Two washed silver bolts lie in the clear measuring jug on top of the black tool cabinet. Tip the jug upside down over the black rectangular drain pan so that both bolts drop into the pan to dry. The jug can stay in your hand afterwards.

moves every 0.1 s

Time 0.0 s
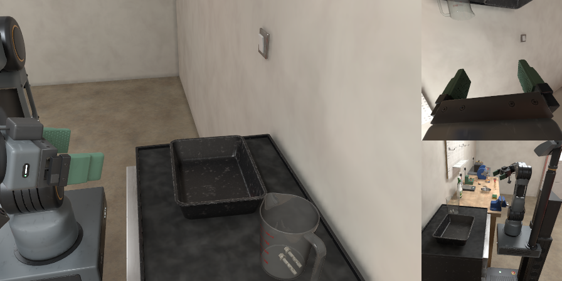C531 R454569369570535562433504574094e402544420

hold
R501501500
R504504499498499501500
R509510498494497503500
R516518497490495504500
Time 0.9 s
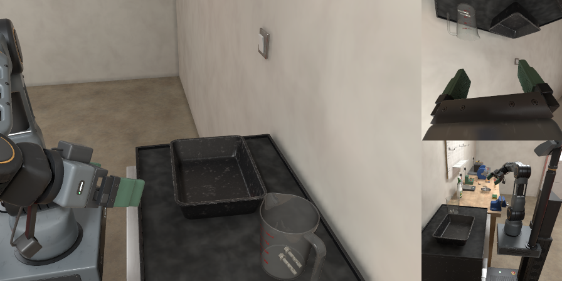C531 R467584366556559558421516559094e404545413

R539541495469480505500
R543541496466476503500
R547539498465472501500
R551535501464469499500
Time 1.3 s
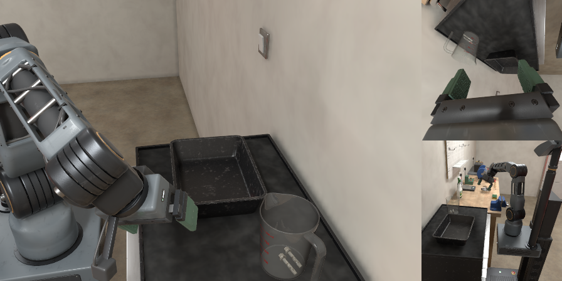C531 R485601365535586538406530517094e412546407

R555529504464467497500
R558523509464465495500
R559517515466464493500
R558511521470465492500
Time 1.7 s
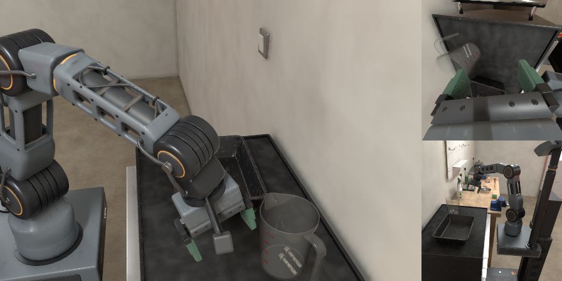C531 R509612368529596506416528454094e423548406

R554507526474468492500
R547504528477471492500
R539501527481476493500
R529499523486482494500
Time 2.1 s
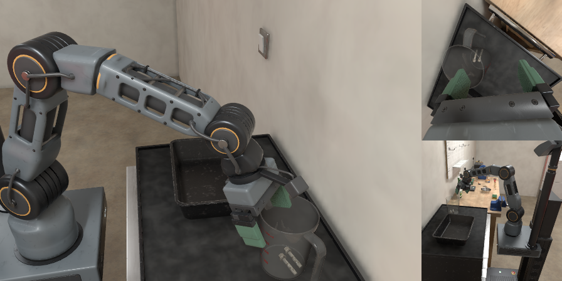C531 R529614380540591488447512416094e431550409

R520500516492488496500
R510499509496493498500
hold
R500500500500500499500
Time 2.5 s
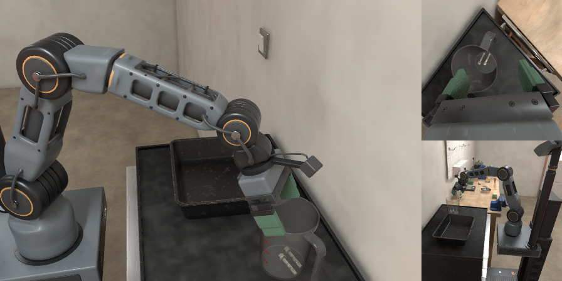C531 R535614384545588485457506410094e433551410

hold
hold
R503510498500500500460
R506520497500500500460
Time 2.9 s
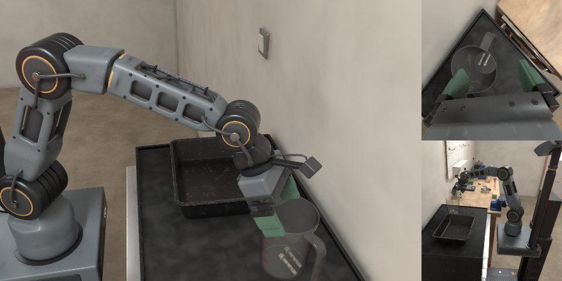C531 R535615384545588485457507410094e433551410

R506527497500500500460
R503528498
R500526499500500500460
R500521500500500500462
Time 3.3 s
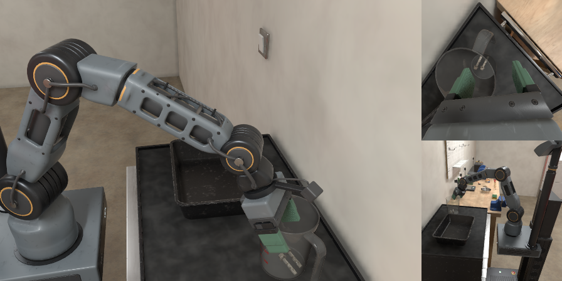C531 R537627383545588485457507410069e438553409

R500515500
R500509500
R500504500
hold
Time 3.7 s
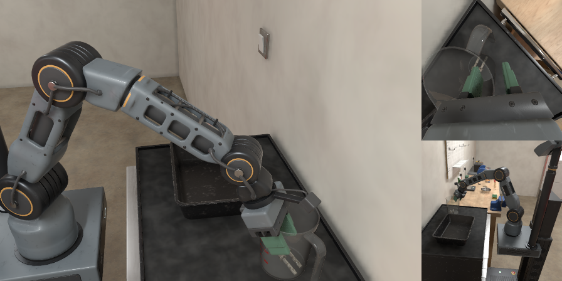C531 R537631383545588485457507410040e439554408

hold
R500500500500500500460
hold
hold
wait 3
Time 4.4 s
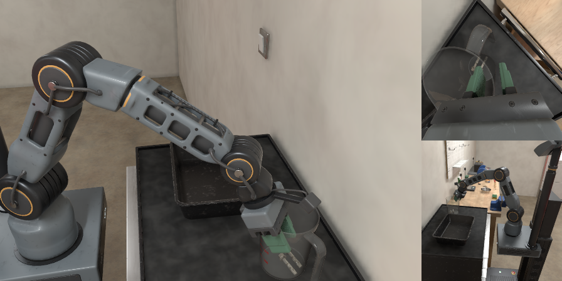C531 R537631383545588485457507410030e439554408

hold
hold
hold
hold
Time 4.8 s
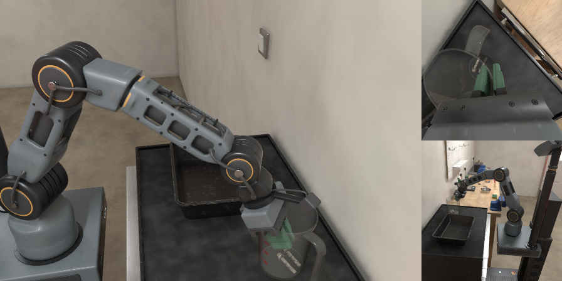C531 R537631383545588485457507410010e439554408

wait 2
R500493500
R500485500
R500474500
R500469500
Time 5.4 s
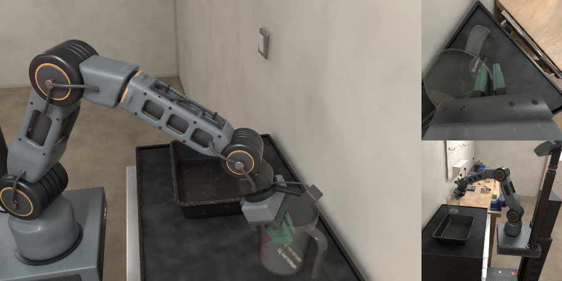C531 R537626383545588485457507410010e437553409

R500471500
R500478500
R500487500
hold
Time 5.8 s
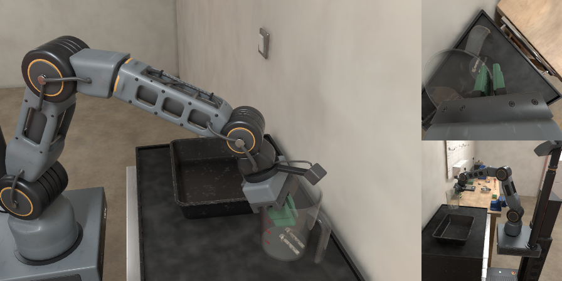C531 R537616383545588485457507410010e435552409

hold
hold
R499497507495497500500
R498495515490494499500
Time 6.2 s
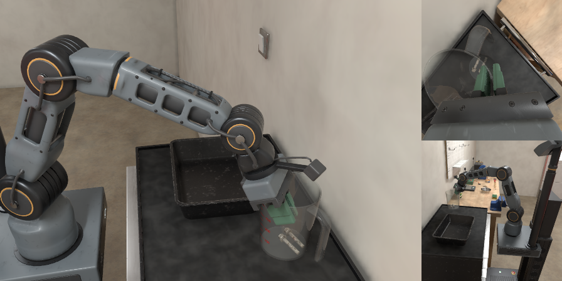C531 R537616385545587482460502408010e435552410

R496492522486492499500
R495491523484490499500
R495491523484490499500
R495492524484490499500
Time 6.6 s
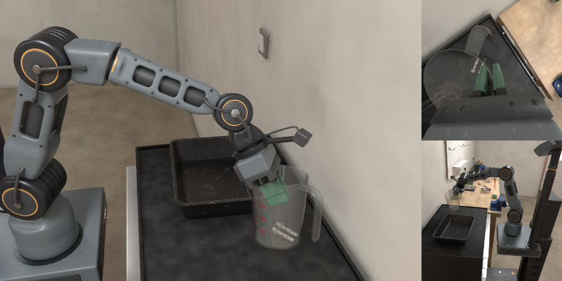C531 R535613393549582470471483406010e430549415

R496491524483490499500
R496492524483490499500
R496492524483490499500
R495492524483490499500
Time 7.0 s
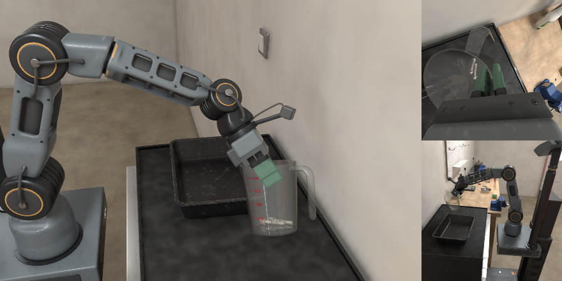C531 R533609405557570457486456411010e426548419

R495493525484490499500
R495494525484490499500
R495494524483490499500
R495494524483490499500
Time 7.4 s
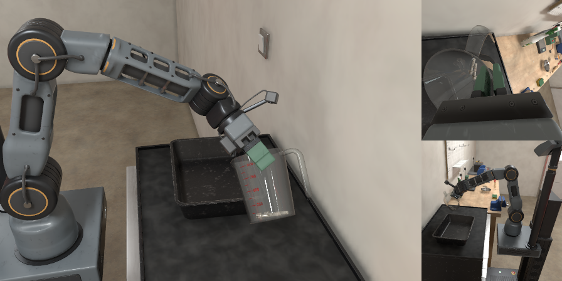C531 R531607414563559450496438422010e423547422

R494495524483490498500
R494496523483490498500
R494498523483490498500
R494499523483490498500
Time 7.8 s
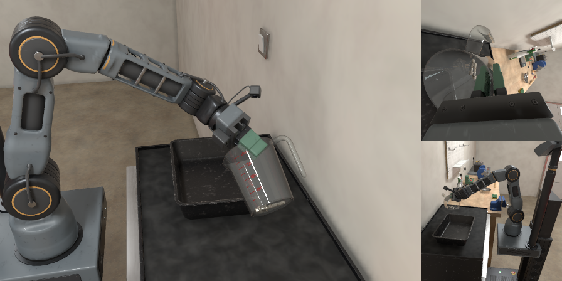C531 R528606425574542447506418443010e421547424

R494499524483490498500
R493500524483490498500
R492502523483490498500
R492503523483490497500
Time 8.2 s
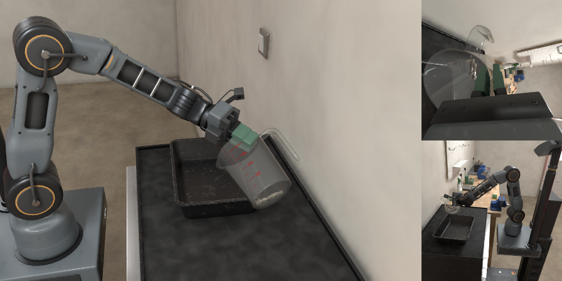C531 R525606435582526450510406467010e421547427

R491505523483490497500
R490507523483490498500
R489508522483491498500
R489508521484492497500
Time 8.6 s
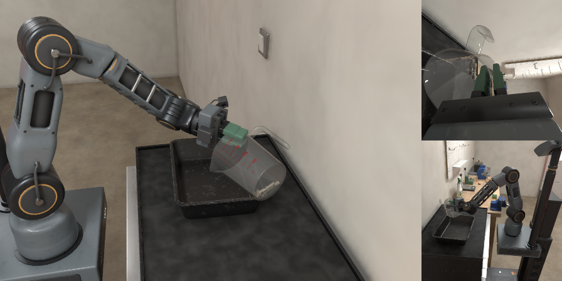C531 R521609445590512457509401492010e423548430

R489509520485493497500
R489508518486494497500
R488507515486495497500
R489506514486495497500
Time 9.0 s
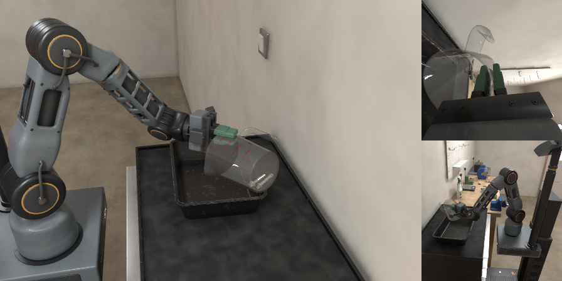C531 R516613452593500464505401514010e425550435

R489505514487495496500
R489503513487495495500
R489501513487496495500
R490500512488496495500
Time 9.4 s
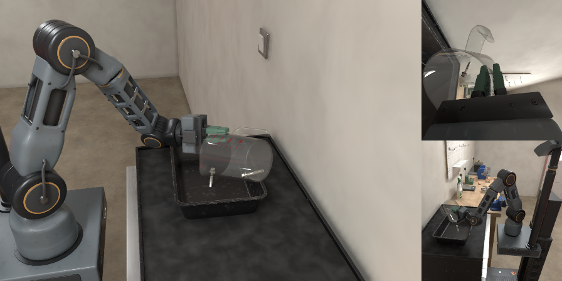C531 R512614457595489471498405531010e427552439

R490498512487496494500
R489495512487496493500
R488492513486496492500
R488488514485496491500
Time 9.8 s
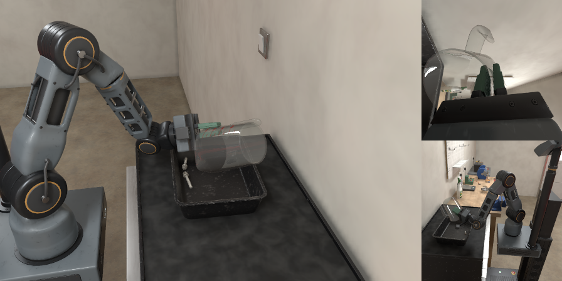C531 R506611464594473482485415551010e428553442

R488484514485497489500
R488482514485497487500
R488479514485498486500
R488476513485499486500
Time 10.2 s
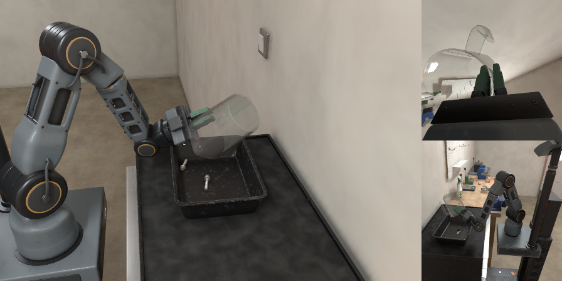C531 R501603470588453493469433567010e428554443

R488473512486499486500
R489472512487499485500
R491470513487499484500
R492469513488499485500
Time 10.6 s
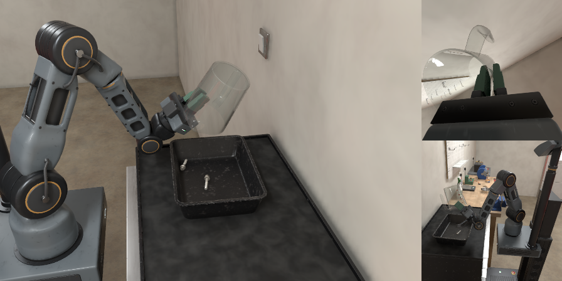C531 R497591475576435506456456578010e427552442

R493470512489499486500
R495475510491499488500
R498485506494499493500
hold
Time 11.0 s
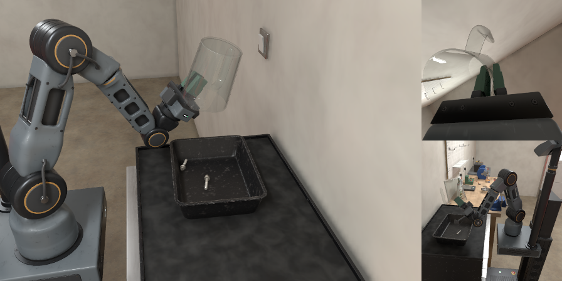C531 R495582479566426514450471581010e426551438

hold
hold
hold
hold
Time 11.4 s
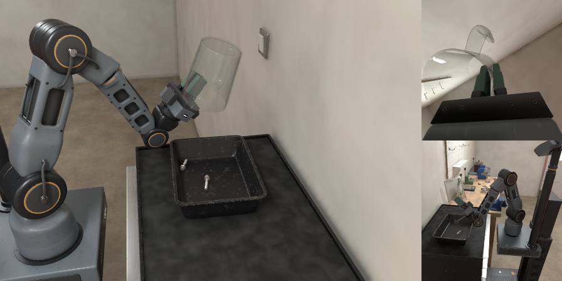C531 R495582479566426514450471581010e426551438

hold
hold
hold
hold
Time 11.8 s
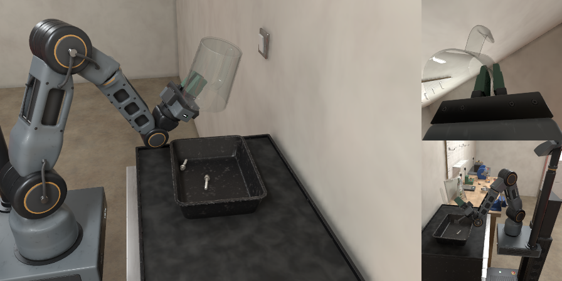C531 R495582479566426514450471581010e426551438

done
